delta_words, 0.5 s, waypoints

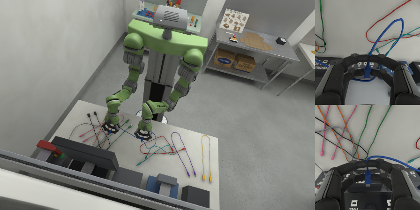R -196 976 442, -9 94 -33, 97 0 -26, 0, tips 18 -5 129, 18 4 129, -18 13 130, -18 -13 130. L 28 953 389, -8 91 -40, 98 0 -19, 0, tips 19 5 128, 18 -4 129, -18 -13 130, -18 13 130. Base. Camera 1124, 11 81 58, 99 -14 0

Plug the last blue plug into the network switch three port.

R right 1 up 135 near 7 tipnear 22 cw 4 tipleft 7t501519483i500470472m500467473r500533471 L left 1 up 120 near 6 tipnear 20 ccw 4 tipleft 3t500481484i500531470m500533472r500468473 B500500500
